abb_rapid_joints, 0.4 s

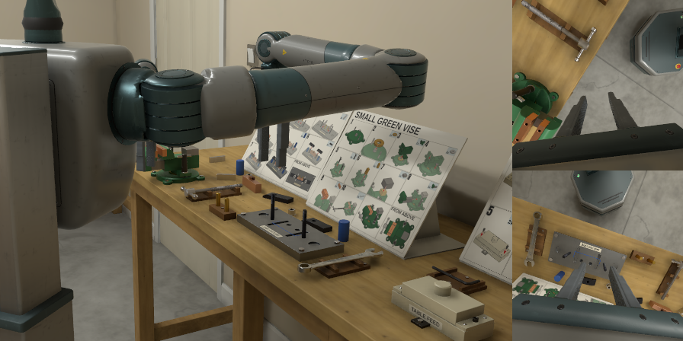R joints 97 51 -87 118 -82 95 -83, 525 -257 188, 0 0 -100, 50 87 0, 52. L joints 86 31 -86 88 -94 92 -31, 666 165 95, -1 0 -100, -100 -3 1, 48. Torso joints 707. Base. Camera -822 -702 535, 91 33 -26, 34 -94 2
T_ROB_R: MoveAbsJ [97.4,51.3,-87.0,118.1,-81.9,95.5,-82.6], vmax, fine, tool0;
T_ROB_R: g_MoveTo 51.6;
T_ROB_L: MoveAbsJ [85.8,30.7,-85.7,88.4,-93.6,92.1,-31.0], vmax, fine, tool0;
T_ROB_L: g_MoveTo 48.4;
Set_torso [707.1];
Set_base [0.0,0.0,0.0];

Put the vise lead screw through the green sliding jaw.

T_ROB_L: MoveAbsJ [84.6,15.0,-85.6,73.7,-96.1,91.5,7.4], vmax, fine, tool0;
Set_base [0.1,-0.2,0.0];
